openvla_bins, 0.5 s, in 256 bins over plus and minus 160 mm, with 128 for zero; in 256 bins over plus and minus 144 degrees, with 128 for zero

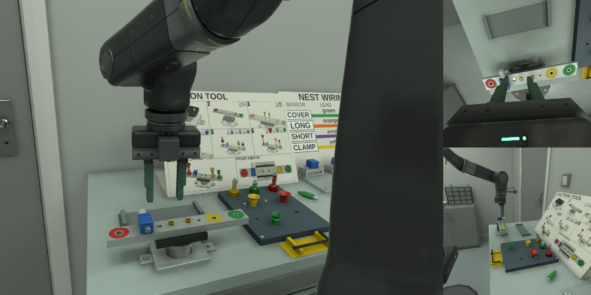R -102 83 530, -7 95 29, 95 -2 30, 42. Base. Camera 364, 7 -95 -29

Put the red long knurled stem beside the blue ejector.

192 109 195 127 142 132 97 128 128 128
